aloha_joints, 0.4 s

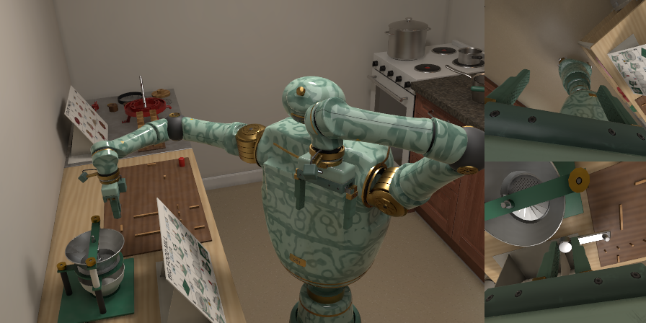R joints 85 85 -78 92 -128 114 8, 393 -546 252, -1 1 -100, -63 -77 0, 21. L joints 163 43 -120 103 -87 124 -172, 356 232 545, 7 0 -100, 0 -100 0, 110. Torso joints 389. Base. Camera 1124 762 1168, -63 -62 -47, -68 73 -6
[2.842, 0.759, -2.090, 1.792, -1.525, 2.165, -3.003, 1.00, 1.492, 1.486, -1.359, 1.599, -2.232, 1.991, 0.141, 0.19, 0.389, 0.000, 0.000, 0.000]

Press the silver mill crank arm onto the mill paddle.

[2.842, 0.760, -2.090, 1.793, -1.524, 2.166, -3.003, 1.00, 1.579, 1.170, -1.359, 1.209, -2.359, 2.087, -0.030, 0.00, 0.389, 0.000, 0.000, 0.000]
